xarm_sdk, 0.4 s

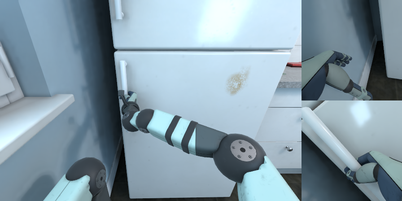R 703 137 904, 63 78 4, 78 -63 0, 0, tips 13 42 102, 19 46 105, 4 37 103, -10 40 102. L 471 199 441, 47 -26 -85, -70 -70 -17, 81, tips 13 11 103, 18 -89 104, 4 -90 105, -10 -90 102. Base. Head 0 25. Camera 151 4 1132, 90 0 -43, 0 -100 0
right.set_servo_cartesian([702.8, 136.7, 904.0, -4.5, -87.7, -124.3])
right.set_gripper_position(0)
right.move_thumb(12.9, 41.8, 102.0)
right.move_index(18.8, 45.6, 105.4)
right.move_middle(3.9, 36.8, 102.9)
right.move_ring(-10.5, 39.7, 102.4)
left.set_servo_cartesian([470.7, 199.4, 441.3, -168.6, -30.4, -50.7])
left.set_gripper_position(850)
left.move_thumb(13.0, 10.9, 103.1)
left.move_index(18.2, -89.4, 104.1)
left.move_middle(3.7, -89.5, 105.2)
left.move_ring(-10.4, -89.9, 102.1)
base.move(0.0, 0.0, 0.0)
head.move(0.0, 24.9)

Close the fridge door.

right.set_servo_cartesian([704.0, 132.9, 905.7, -3.6, -87.4, -128.4])
right.move_thumb(15.4, 56.1, 95.1)
right.move_index(16.3, 32.3, 100.0)
right.move_middle(3.4, 35.3, 101.7)
right.move_ring(-9.5, 36.8, 100.4)
left.set_servo_cartesian([470.3, 199.0, 442.4, -168.5, -30.4, -50.8])
left.move_thumb(13.1, 10.9, 103.1)
left.move_index(18.1, -88.9, 104.5)
left.move_middle(3.2, -89.2, 105.2)
left.move_ring(-10.3, -90.1, 102.1)
base.move(-0.2, -0.2, -0.1)
